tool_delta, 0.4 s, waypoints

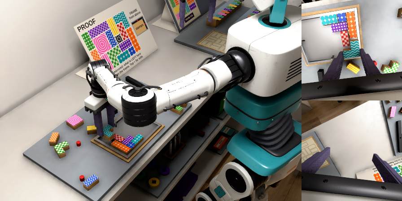R 196 729 1432, -1 100 1, -92 -1 -38, 128. L -168 910 951, 0 100 0, -58 0 -81, 48. Base. Camera 992, 0 63 77, 100 0 0

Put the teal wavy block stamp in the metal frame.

R500500500 L500499524500500501490 B500500500
